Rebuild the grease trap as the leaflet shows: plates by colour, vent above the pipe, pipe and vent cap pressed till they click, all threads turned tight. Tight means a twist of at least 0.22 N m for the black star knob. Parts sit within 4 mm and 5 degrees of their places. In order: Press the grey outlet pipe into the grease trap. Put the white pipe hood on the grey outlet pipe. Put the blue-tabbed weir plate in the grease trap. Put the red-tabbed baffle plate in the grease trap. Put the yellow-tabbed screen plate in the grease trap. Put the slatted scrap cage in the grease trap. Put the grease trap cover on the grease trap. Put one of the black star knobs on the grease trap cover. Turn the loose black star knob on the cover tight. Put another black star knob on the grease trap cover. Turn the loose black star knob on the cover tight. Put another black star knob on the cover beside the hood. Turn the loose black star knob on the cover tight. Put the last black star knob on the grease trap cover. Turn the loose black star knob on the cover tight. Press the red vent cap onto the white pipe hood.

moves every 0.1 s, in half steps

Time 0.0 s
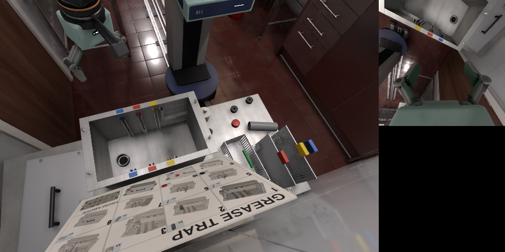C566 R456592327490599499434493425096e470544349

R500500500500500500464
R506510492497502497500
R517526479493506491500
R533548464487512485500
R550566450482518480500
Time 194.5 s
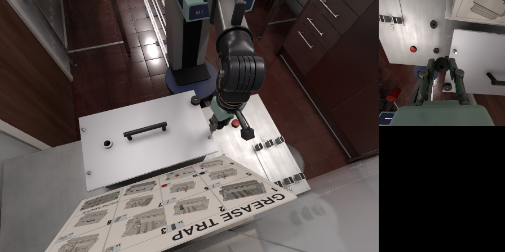C566 R531633310501600500412500452032e531580337

R457472452500460500500
R469498465500470500500
R482522480
R493528491499492502500
R499520496
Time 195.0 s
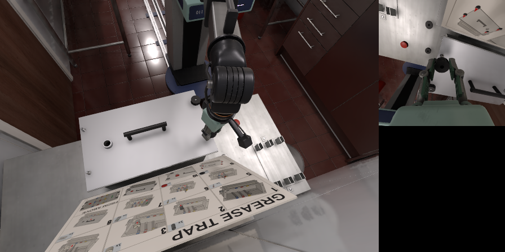C566 R526634305500600500422500438032e526580329

hold
R500502500500500500500
hold
hold
R500508500
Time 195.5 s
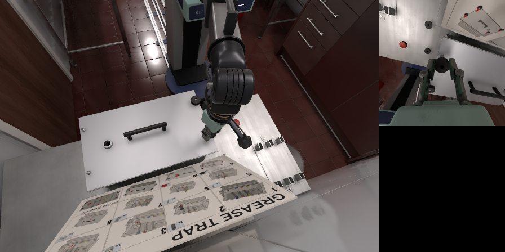C566 R526634305500600500422500438032e526581330

R500516500
R500526500
R500526500
R500520500
hold
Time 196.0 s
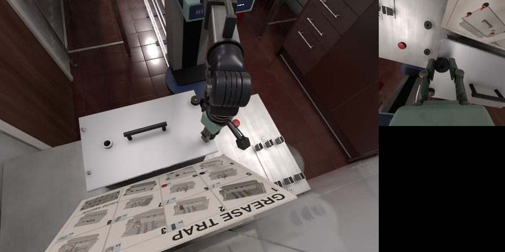C566 R526637305500600499422499438032e526584330

hold
R500506500
R500498500
R500490500
R500484500
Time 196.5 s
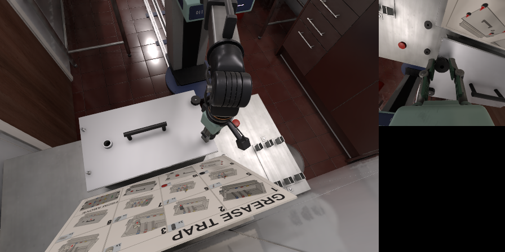C566 R526637305500600500422500438032e526583330

R500484500
R500490500
hold
hold
R500498500
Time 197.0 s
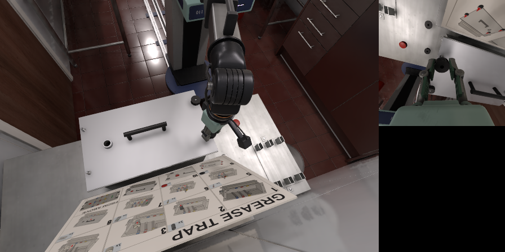C566 R526635305500600500422500438032e526581330

hold
hold
R500508500501500502500
R499516498
R499524498
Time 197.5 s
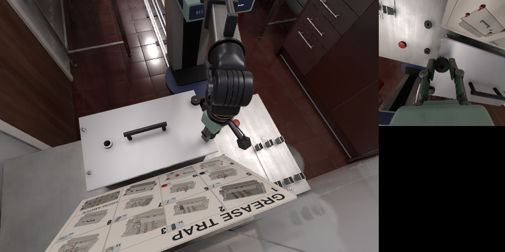C566 R526636305499600500422499438032e527582329

R500524500
R500518500
hold
hold
hold
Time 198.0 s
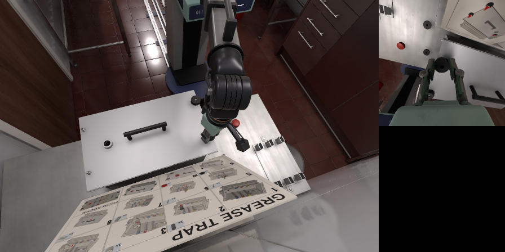C566 R526639304499600500422499438032e527585329

R500508500
R500512500500506500500
R500512500500544500500
R499506502501588502500
R499502502500618500500
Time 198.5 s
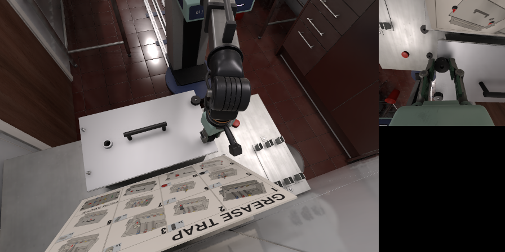C566 R526641304499600500406499465032e527586329

R499502502500630500500
R499502502500634500500
R499502502498634501500
R499502502498634501500
R499502502498634501500
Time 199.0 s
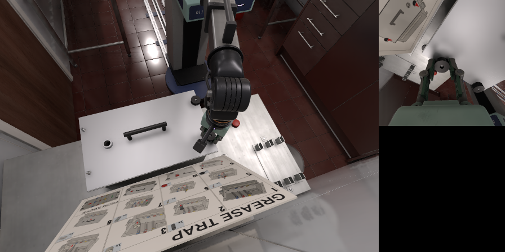C566 R526641304499600500414499551032e527586329

R499502502498634501500
R499502502498634501500
R499502502498636501500
R499502502498636501500
R499502502498634501500
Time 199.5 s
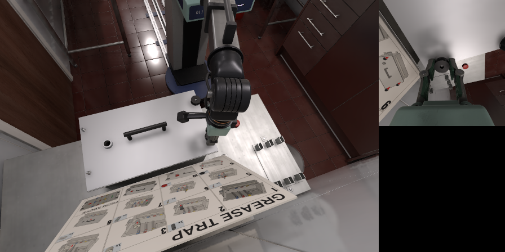C566 R526641304499600501507499600032e527586329

R499502502498634501500
R499500502496634501500
R499500502496634501500
R499500502496634501500
R499500502497628503500
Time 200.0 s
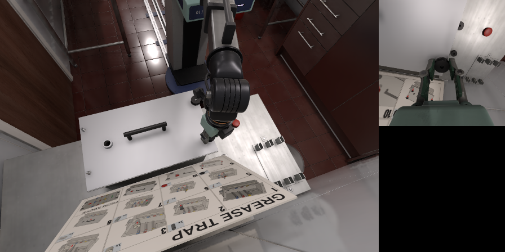C566 R526641304500600501588500548032e526586329

R499500502497590503500
R499500502499548502500
hold
hold
hold
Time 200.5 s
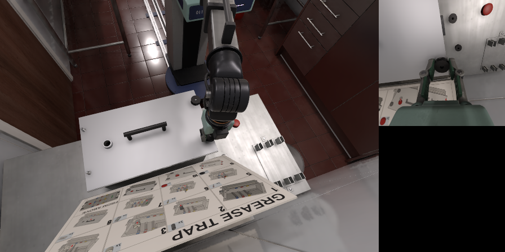C566 R526641304500600501598500519032e526586329

R499500502499492502514
R499500502499476502500
R499500502499442502500
R500500500499406502500
R502500499501384502500
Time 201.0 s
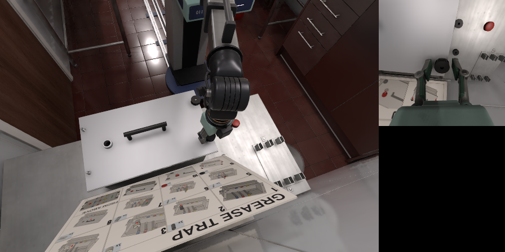C566 R526641305499600500584501555046e526587330

R500500500501374502500
R500500500502372499500
R500500500502372499500
R499500498502372499500
R500500500502372499500
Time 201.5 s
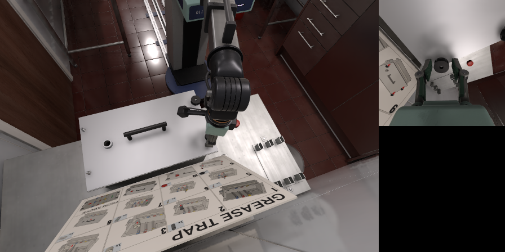C566 R526641304499600500503500600046e527587329

R500500500502372499500
R500500500502372499500
R500500500500372500500
R500500500500372500500
R500500500500372500500
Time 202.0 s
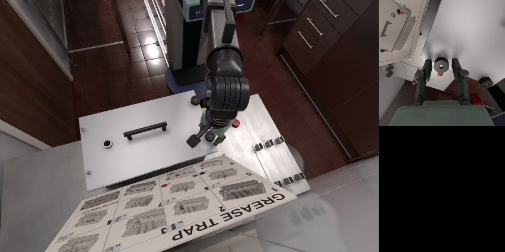C566 R526641304499600500426500567046e527587330

R500500500502372501500
R500500500502372501500
R500500500502372501500
R500500500502372499500
R500500500502372499500
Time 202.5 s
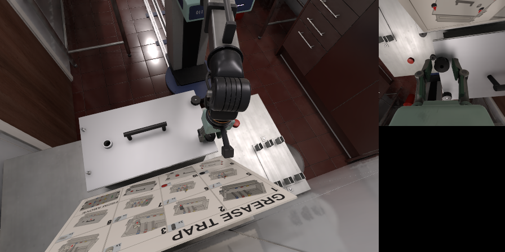C566 R526641304499600500405499468046e527587329

R500500500500372500500
R500500500500372500500
R500500500500370500500
R500500500502370499500
R500500500502372501500
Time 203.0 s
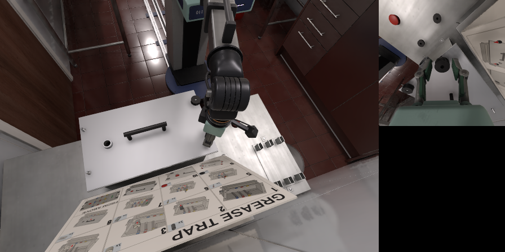C566 R526641304499600500464499407046e527587330

R500500500502380501500
R500500500500418500500
R499500498500466500460
R499500498500532500460
R499500498500584500460
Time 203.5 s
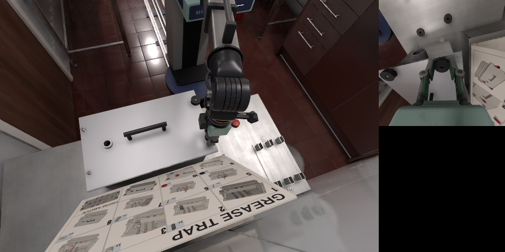C566 R526641304499600500505500400032e527587329

R500502500498616501467
R500502500498626501500
R500502500498630501500
R500500500498630501500
R500500500498630501500
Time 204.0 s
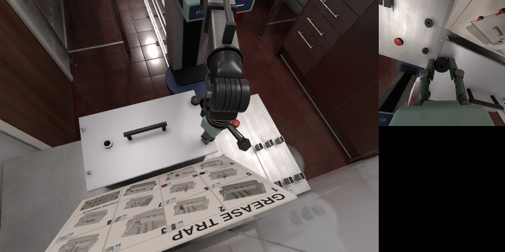C566 R526641304499600501422500438032e527587329

R500500500496630501500
R500500500496630501500
R500500500496630501500
R499500498499630502500
R499500498499630502500
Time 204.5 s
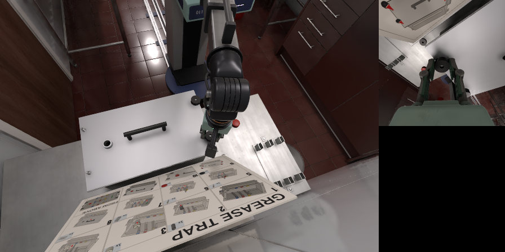C566 R526641304500600500405500530032e526587329

R499500498499630502500
R499500498499630502500
R498500499499630502500
R498500499499630502500
R498500501499630502500
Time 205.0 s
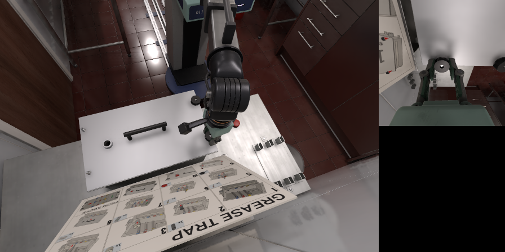C566 R526641304500600500472500596032e527587329

R498500501499632502500
R498500501499632502500
R498500501499630502500
R498500501499630502500
R498500501499630502500
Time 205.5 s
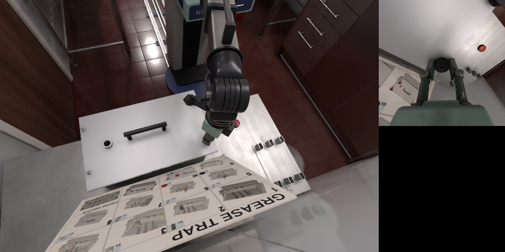C566 R526641304500600500556500583032e526587329

R498500501499630502500
R498500501499624502500
R499500502499586502500
R499500502499546502500
hold
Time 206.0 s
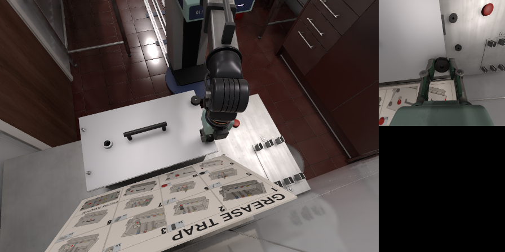C566 R526641304500600500598500520032e526587329

hold
hold
R499500502499490502514
R499500502501476502500
R499500502501440502500
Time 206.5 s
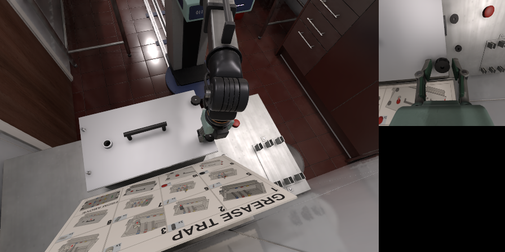C566 R526641304500600500596500527046e526587329

R502500499501406502500
R502500499501382502500
R500498500501374502500
R500500500502372499500
R500500500502372499500
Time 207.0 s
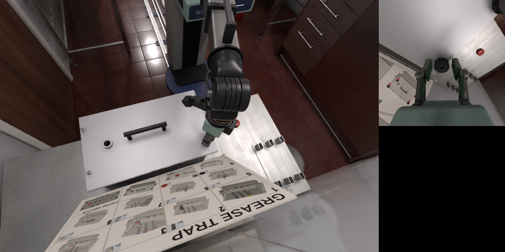C566 R526641304499600500540500591046e527587329

R500500500502372499500
R500500500500372500500
R500500500500372500500
R500500500502372499500
R499500498502372501500
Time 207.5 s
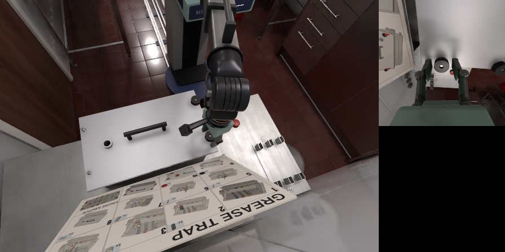C566 R526641304499600500448500585046e527587329

R499500498502372501500
R500500500502372499500
R500500500502372499500
R500500500502372499500
R500500500500372500500
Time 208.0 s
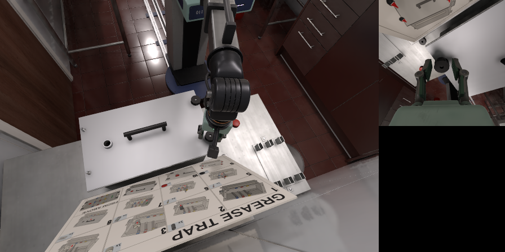C566 R526641304499600500400499506046e527587329

R500500500500372500500
R500500500500372500500
R500500500502372501500
R500500500502372501500
R500500500502372501500
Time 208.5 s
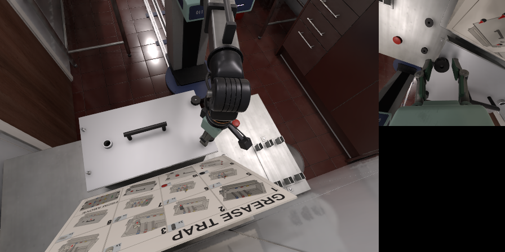C566 R526641304499600500439499421046e527587329

R500500500502372499500
R500500500502370499500
R500500500500378500500
R500500500500416500500
R500500500500468500460
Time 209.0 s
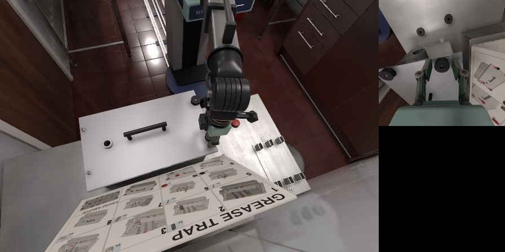C566 R526641304499600500516500401046e527587329

R500500500500532500460
R500500500500584500460
R500500500498616501462
R500500500498628501500
R500500500498630501500
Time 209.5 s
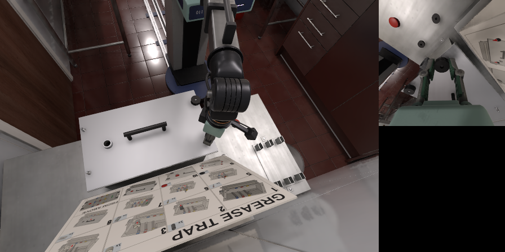C566 R526641304499600500451500413032e527587329

R499500498498630501500
R499500498498630501500
R499500498496630501500
R499500498496630501500
R499500498496630501500
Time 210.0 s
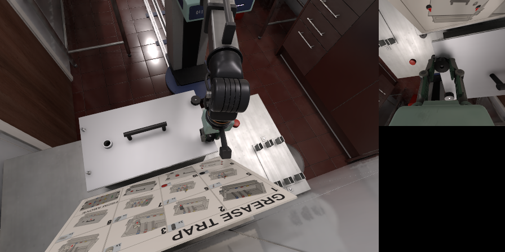C566 R526641304500600501400500492032e527587329

R499500498496630501500
R499500498499630502500
R499500498499630502500
R499500498499630502500
R499500498499630502500
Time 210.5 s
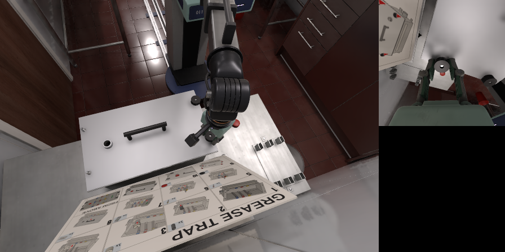C566 R526641304499600500430499572032e527587329

R499500498498630501500
R499500498498630501500
R498500499498630501500
R498500499498630501500
R498500499499630502500
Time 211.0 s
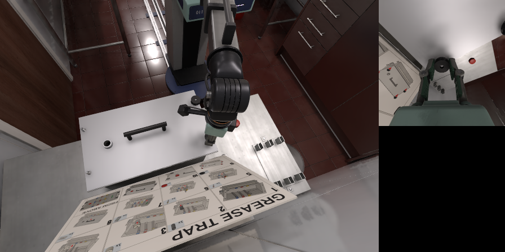C566 R526641304500600500530500595032e527587329

R500500500499630502500
R500500500499630502500
R498500501497630503500
R498500501497624503500
R498500501499588502500
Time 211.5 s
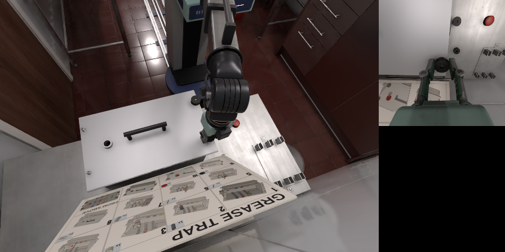C566 R526641304500600500595500531032e526587329

R500498500499546502500
hold
hold
hold
R500498500499490502514
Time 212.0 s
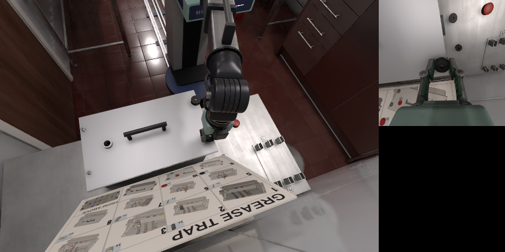C566 R526641304500600500598500519032e526587329

R500498500499476502500
R500498500499442502500
R500498500501408502500
R500500500501384502500
R500502500502374499500
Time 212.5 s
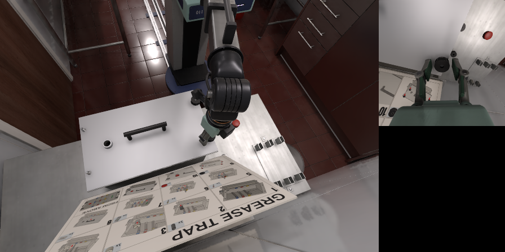C566 R526641304499600500572501569046e527587329

R500502500502372499500
R498500501502372499500
R500500500500372500500
R500500500500372500500
R500500500502372499500
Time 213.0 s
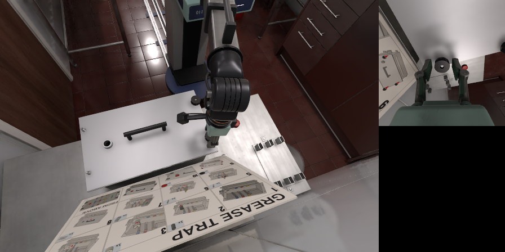C566 R526641304499600500484500599046e527587329

R500500500502372501500
R500500500502372501500
R500500500500372500500
R500500500502372499500
R500500500502372499500
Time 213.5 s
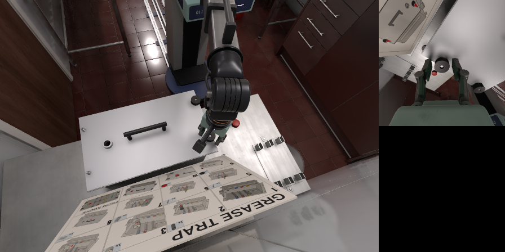C566 R526641304499600500414499551046e527587329

R500500500502372499500
R500500500500372500500
R500500500500372500500
R500500500501372502500
R500500500502372501500
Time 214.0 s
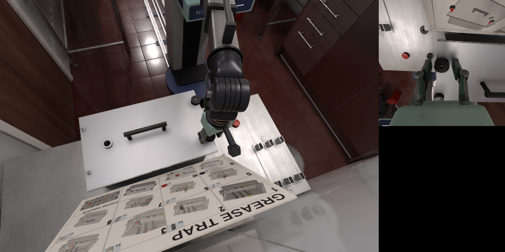C566 R526641304499600500413499450046e527587329

R500500500502372501500
R500500500502372499500
R500500500502372499500
R500500500502372499500
R500500500500378500500
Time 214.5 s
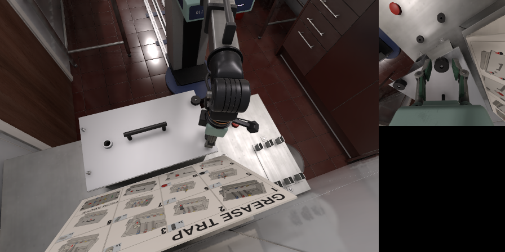C566 R526641304499600500492500400046e527587329

R500500500500416500500
R500500500500466500460
R500500500500532500460
R500500500500584500460
R500500500498616501460
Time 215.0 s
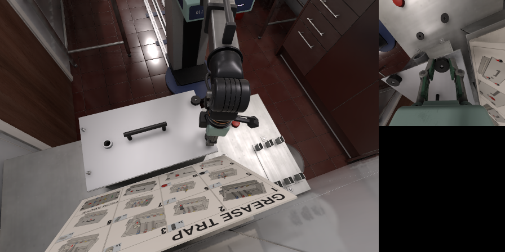C566 R526641304499600500488500401033e527587329

R500500500498628501490
R500500500498630501490
R500500500498630501490
R499500498498630501500
R499500498498630501500
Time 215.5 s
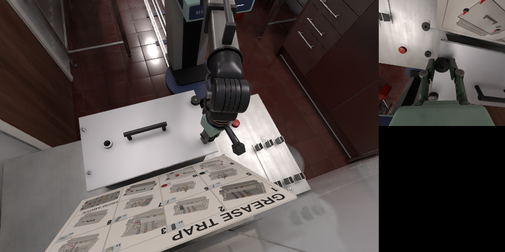C566 R526641304499600501411500455032e527587329

R499500498496630501500
R499500498496630501500
R499500498496630501500
R499500498499630502500
R499500498499630502500
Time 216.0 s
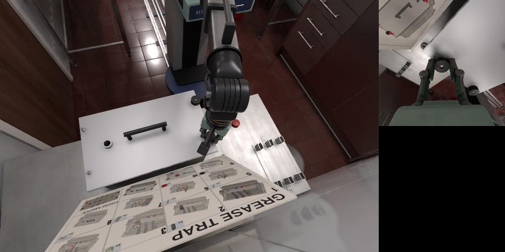C566 R526641304500600500413499549032e526587329

R499500498499630502500
R499500498499630502500
R499500498499630502500
R499500498499630502500
R499500498498630501500
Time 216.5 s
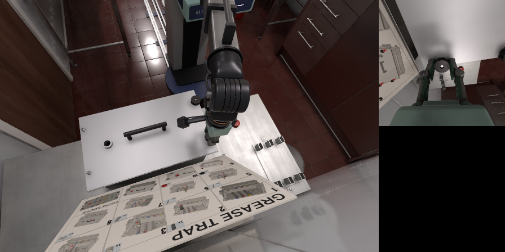C566 R526641304499600500491500600032e527587329

R500500500498630501500
R500500500498630501500
R500500500498630501500
R500500500496630501500
R500500500497630503500
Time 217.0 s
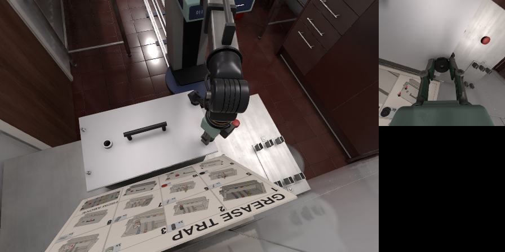C566 R526641304500600501578500563032e526587329

R500498500497624503500
R500498500499588502500
hold
hold
hold
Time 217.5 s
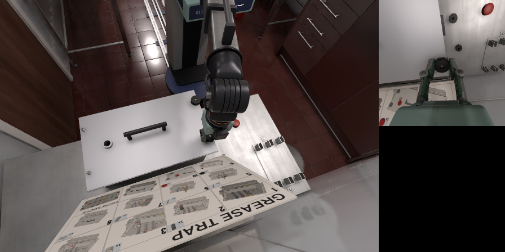C566 R526641304500600501598500519032e527587329

hold
hold
hold
hold
hold
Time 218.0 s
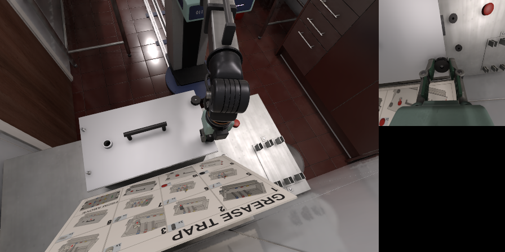C566 R526641304500600501598500519032e527587329

hold
R500496500499492502514
R500496500498478501500
R500496500498442501500
R500498500501408502500
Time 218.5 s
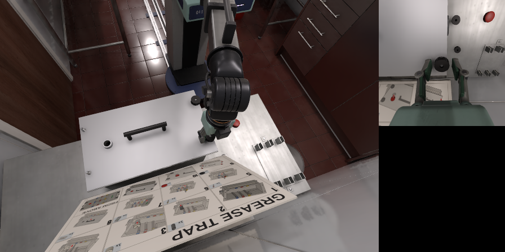C566 R526641304499600500592501539046e527587329

R500502500501384502500
R500502500502374501500
R500500500502372499500
R500500500502372499500
R500500500502372499500
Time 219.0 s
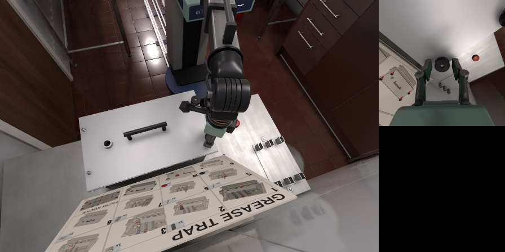C566 R526641304499600500523500597046e527587329

R500500500502372499500
R500500500502372499500
R500500500500372500500
R500500500500372500500
R500500500500372500500
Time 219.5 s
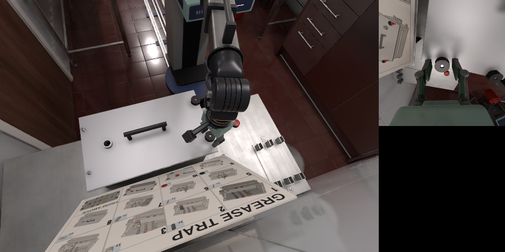C566 R526641304499600500440500580046e527587329

R500500500502372501500
R500500500502372501500
R500500500502372501500
R500500500502372499500
R500500500502372499500
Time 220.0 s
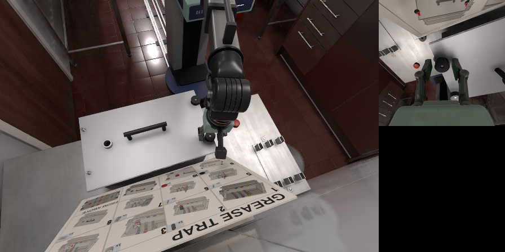C566 R526641304499600500400499496046e527587329

R500500500502372499500
R500500500500370500500
R500500500500370500500
R500500500500372500500
R500500500502372501500
